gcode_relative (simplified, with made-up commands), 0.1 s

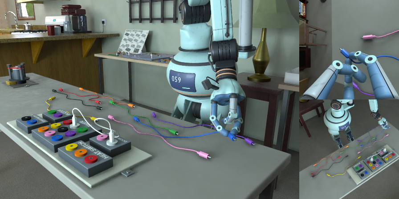R 354 408 777, 46 39 -80, -45 -67 -59, 15, tips 0 28 101, 9 2 145, -8 2 145. Base. Camera 977 730 1068, -67 -68 -28, -71 70 -1

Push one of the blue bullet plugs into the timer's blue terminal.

G91 G1 X4.1 Y-8.0 Z15.0 A-2.2 B-2.7 C1.8 S0.0
